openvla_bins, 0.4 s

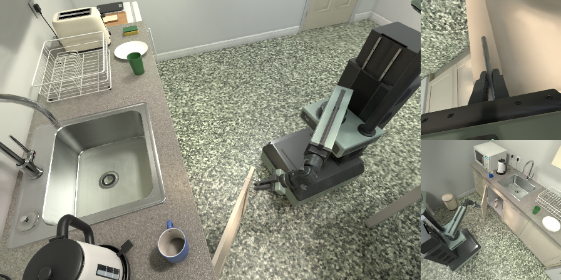R 231 231 1112, -69 31 65, -22 78 -59, 12. Camera 1473, -4 -61 -79

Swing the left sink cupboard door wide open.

188 161 99 129 141 144 0
